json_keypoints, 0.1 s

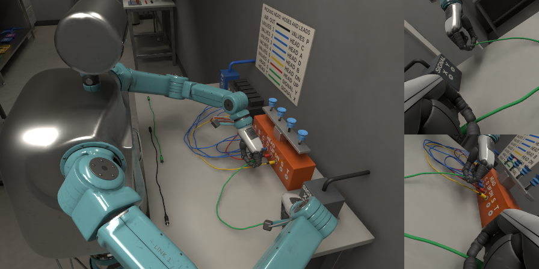R 520 -226 55, 2 10 -100, 40 91 10, 0, tips 17 38 106, 19 52 108, 7 45 63. L 516 13 56, 1 -8 -100, -38 92 -8, 0, tips 18 -38 105, 19 -52 107, 7 -44 63. Base. Camera 179 -631 716, 20 78 -60, 97 -25 0
{"right": {"points": [517.5, -237.1, 174.4, 515.6, -234.6, 54.0, 523.7, -216.4, 55.9], "thumb": [17.1, 38.1, 105.7], "index": [19.1, 52.4, 108.1], "middle": [6.6, 44.6, 63.2]}, "left": {"points": [515.1, 22.8, 175.1, 512.6, 22.0, 54.7, 520.2, 3.6, 56.3], "thumb": [17.5, -38.0, 105.3], "index": [19.1, -52.4, 107.2], "middle": [6.8, -44.3, 63.2]}, "base": [0.0, 0.0, 0.000]}

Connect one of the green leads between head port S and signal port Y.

{"right": {"points": [532.9, -228.7, 171.1, 531.9, -225.7, 50.7, 537.0, -206.5, 52.8], "thumb": [18.1, 44.1, 103.2], "index": [20.1, 46.4, 104.6], "middle": [6.6, 44.6, 65.1]}, "left": {"points": [530.2, 9.0, 171.5, 529.2, 7.2, 51.1, 534.2, -12.6, 53.1], "thumb": [19.0, -48.6, 99.4], "index": [21.4, -42.4, 100.7], "middle": [6.8, -44.3, 63.1]}, "base": [-0.1, 0.1, 0.000]}
